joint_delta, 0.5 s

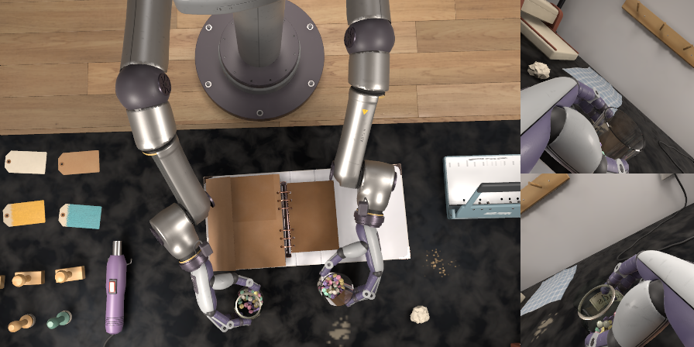R joints 14 68 65 -49 -26 90, 828 -280 54, 52 74 -43, 82 -57 1, 59, tips 17 12 137, 26 87 138, 5 88 138, -15 86 134. L joints -13 90 38 -27 -19 84, 846 -77 65, 40 -88 -26, -91 -41 -1, 63, tips 17 -13 137, 26 -93 138, 5 -92 138, -15 -88 134. Camera 668 -194 1076, -11 3 -99, 30 95 -1

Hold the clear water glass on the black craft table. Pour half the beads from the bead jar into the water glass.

R500500500500500501515t500491500i501510500m500510500r499512500 L500500501500500500517t500512500i501491500m500490500r499487500
